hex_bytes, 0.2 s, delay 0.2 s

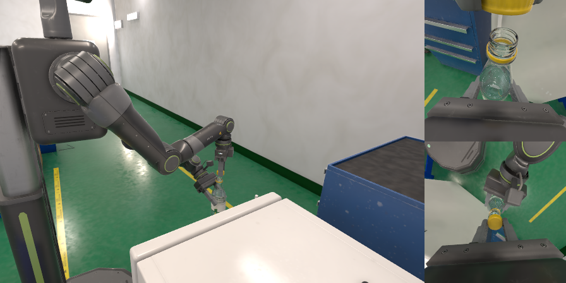R 57 489 956, 0 100 0, 19 0 98, 32. L 55 628 954, 62 59 -51, -65 2 -76, 58. Camera 1342, 1 35 94, 100 -4 0

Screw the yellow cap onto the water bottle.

80E8018548048026D0C707FC8037FE800800800810
